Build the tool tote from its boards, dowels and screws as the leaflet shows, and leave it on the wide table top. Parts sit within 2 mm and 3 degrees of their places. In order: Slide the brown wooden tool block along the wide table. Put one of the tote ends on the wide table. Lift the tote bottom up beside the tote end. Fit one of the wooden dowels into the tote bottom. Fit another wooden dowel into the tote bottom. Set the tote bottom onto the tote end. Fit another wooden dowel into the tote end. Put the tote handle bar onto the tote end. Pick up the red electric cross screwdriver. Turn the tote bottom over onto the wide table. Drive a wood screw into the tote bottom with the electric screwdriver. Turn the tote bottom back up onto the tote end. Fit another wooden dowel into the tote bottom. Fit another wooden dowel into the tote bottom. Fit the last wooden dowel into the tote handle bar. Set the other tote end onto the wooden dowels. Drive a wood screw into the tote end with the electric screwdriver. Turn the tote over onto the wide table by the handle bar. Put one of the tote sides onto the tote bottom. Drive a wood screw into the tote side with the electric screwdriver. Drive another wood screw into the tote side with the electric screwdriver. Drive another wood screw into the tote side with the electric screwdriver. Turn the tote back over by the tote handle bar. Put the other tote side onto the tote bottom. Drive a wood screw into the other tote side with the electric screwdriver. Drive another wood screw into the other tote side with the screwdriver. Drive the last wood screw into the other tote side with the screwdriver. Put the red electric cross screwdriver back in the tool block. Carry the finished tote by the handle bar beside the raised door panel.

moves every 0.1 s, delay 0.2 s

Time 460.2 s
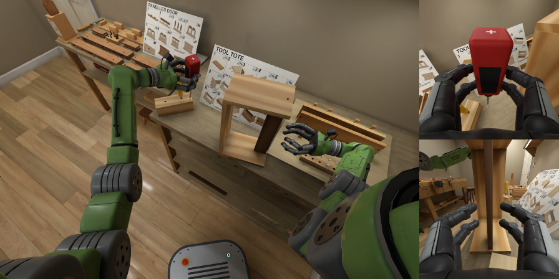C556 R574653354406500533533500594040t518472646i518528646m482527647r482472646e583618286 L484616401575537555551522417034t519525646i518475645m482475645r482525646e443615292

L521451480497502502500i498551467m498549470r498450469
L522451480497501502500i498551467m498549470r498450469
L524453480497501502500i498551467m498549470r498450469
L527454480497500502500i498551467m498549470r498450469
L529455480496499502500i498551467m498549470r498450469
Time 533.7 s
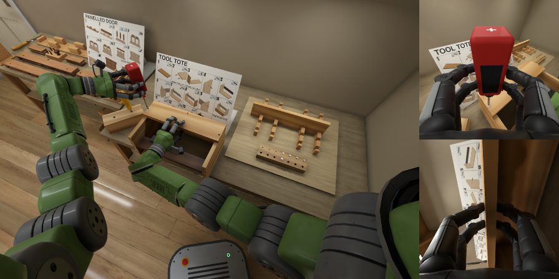C556 R467660377540513591496599488009t519488646i518513645m482513645r482488645e500618282 L432623396583532545548499412034t519525646i518475645m482476644r482526646e416606300

hold
hold
hold
hold
hold
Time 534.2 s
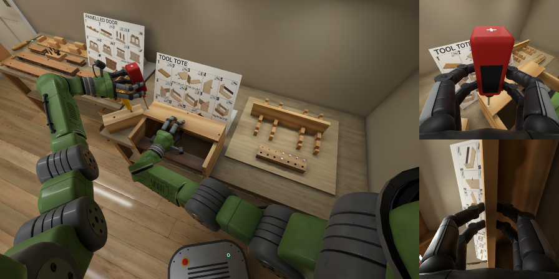C556 R467660377540513591496599488009t519488646i518513645m482513645r482488645e500618282 L432623396583532545548499412034t519525646i518475645m482476644r482526646e416606300

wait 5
L502513499
L502514499
hold
hold
hold
hold
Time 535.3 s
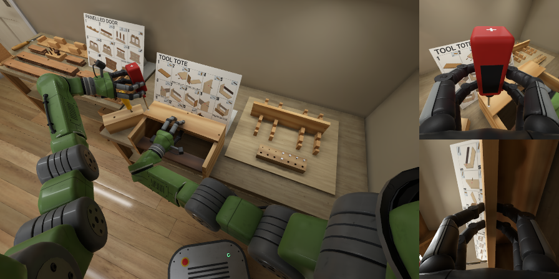C556 R467660377540513591496599488009t519488646i518513645m482513645r482488645e500618282 L432623396583532546548499413034t519525646i518475645m482476644r482527646e416606300

R502502501 L502507498
R502500501 L502502498
R502499501 L502501499
R502498501499499500500
hold
hold
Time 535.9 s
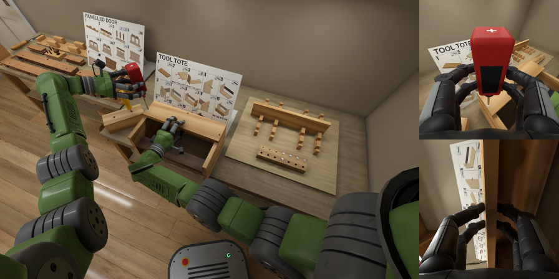C556 R467659376540513591496599487009t519488646i518513645m482513645r482488645e501618281 L433623395583533544548499412034t519525646i518475645m482476644r482526646e417606299

hold
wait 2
R503498501
R503498502500499500500
hold
hold
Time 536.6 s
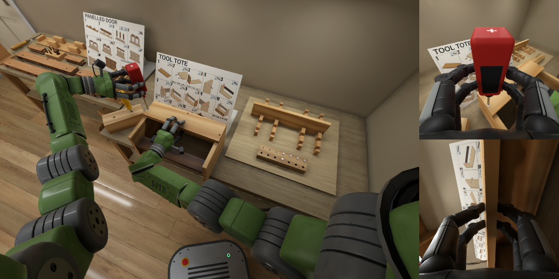C556 R468659376539514591496599487009t519488646i518513645m482513645r482488645e502618280 L433623395583533544547499412034t519525646i518475645m482476644r482526646e417606299

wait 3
R502498500t500518491i500472485m500474486r500527485
Rt500500499i500499500m500499500r500501500
R502498500500501500500t500499500i500501500m500501500r500499500
R501499500t500498500r500499500
R500499497t500498500i500500499m500500499r500499500
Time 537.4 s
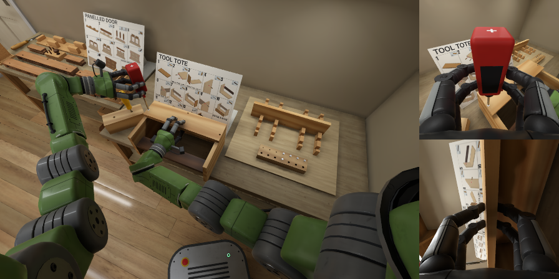C556 R468659376539514591496599487012t519487646i518515646m482515646r482487646e502619280 L433623395583533544547499412034t519525646i518475645m482476644r482526646e417606299

R498498492t500498500i500501500m500501500r500498500 L502501499
R494495479t500491500i500508500m500508500r500490500
R493491467t500490500i500511500m500512500r500488500
R506487465500504501500t500491501i500511500m500512500r500491500
R523484470500508500500i500505501m500505501
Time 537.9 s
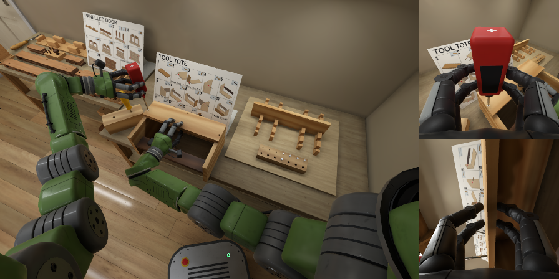C556 R466658370539514591496599487024t519481646i518521646m482521646r482481646e502619277 L433623395583533544547499412034t519525646i518475645m482476644r482526646e417606298

R536481475500510500500i500500501m500500501
R544479476501511500500i500498500 L502499500
R547478476501512500500 L502490499
R546478476500513499500r500500501 L504479499
R546477476500513499500 L517476498501502501500t500461479m500549471r500449468
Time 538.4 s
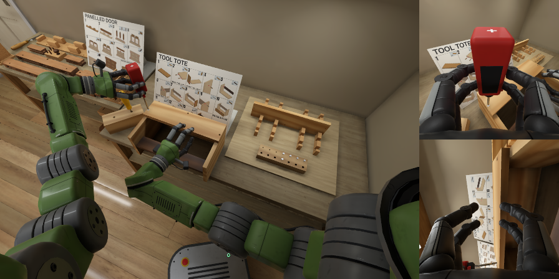C556 R481649355551514585493599488036t519474647i518527647m482527647r482474646e513622268 L433623395583534544547499412034t518525646i518475645m482475644r482526646e417606299

R546477475501513499500e525504489 L533482497501503500500
R548477475501513500500 L547488497501503500500
R548477477501513500500 L554492497500503500500
R548477480501513499500 L557494497500503500500
R547477482500513499500 L556494497500504500500
